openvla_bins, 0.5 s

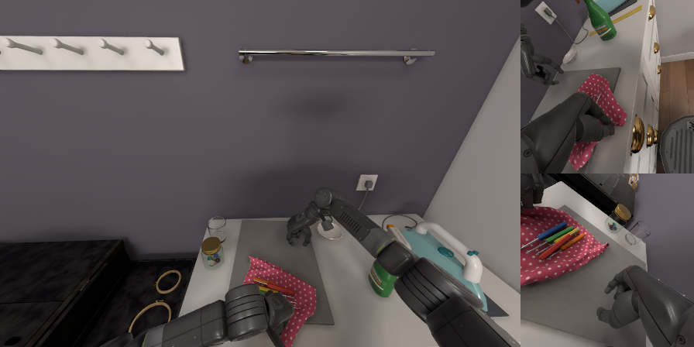R 148 269 668, 14 90 42, -98 5 20, 17, tips 15 25 124, 15 69 125, 6 43 74, -10 40 66, -21 39 60. L 43 415 452, -8 92 37, -71 21 -67, 0, tips 13 -40 126, 18 -50 125, 6 -45 63, -10 -43 56, -22 -42 51. Base. Camera 821, 0 -90 -45

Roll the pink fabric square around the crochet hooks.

128 128 128 128 128 128 44 128 128 128 128 128 128 128 128 128 128 128 128 128 128 128 128 128 128 128 128 128 52 127 158 132 123 97 133 128 129 137 128 130 134 128 130 132 128 128 128
